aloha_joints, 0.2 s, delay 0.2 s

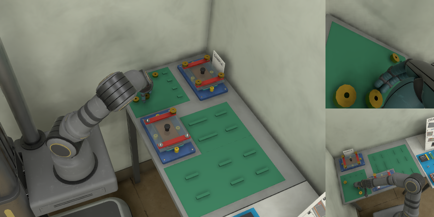R joints 32 37 65 127 -77 12 36, 393 245 816, 0 0 -100, 56 83 0, 40, tips 13 13 105, 17 65 105, 3 66 105. Torso joints 476. Base. Camera 89 -765 1923, 23 62 -75, 94 -35 0
[0.552, 0.648, 1.140, 2.208, -1.350, 0.212, 0.635, 0.50, 0.013, 0.013, 0.105, 0.017, 0.065, 0.105, 0.003, 0.066, 0.105, 0.476, 0.000, 0.000, 0.000]

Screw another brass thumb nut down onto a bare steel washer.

[0.553, 0.648, 1.141, 2.208, -1.350, 0.212, 0.634, 0.34, 0.013, 0.020, 0.105, 0.017, 0.060, 0.105, 0.003, 0.058, 0.105, 0.476, 0.000, 0.000, 0.000]
